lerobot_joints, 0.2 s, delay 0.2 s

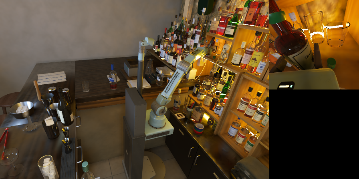R joints -2 25 34 65 -100 25 -108, 722 235 1487, 98 21 0, 21 -98 2, 66. Torso joints 564. Camera -517 -982 1901, 29 82 -50, 95 -31 3
{"j1.pos": -2.1, "j2.pos": 24.9, "j3.pos": 34.3, "j4.pos": 65.3, "j5.pos": -100.2, "j6.pos": 24.6, "j7.pos": -107.5, "grip.pos": 92, "t1.pos": 563.9}

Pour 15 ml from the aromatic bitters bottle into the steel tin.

{"j1.pos": -2.3, "j2.pos": 23.7, "j3.pos": 34.0, "j4.pos": 67.0, "j5.pos": -101.4, "j6.pos": 24.9, "j7.pos": -105.6, "grip.pos": 60, "t1.pos": 563.9}
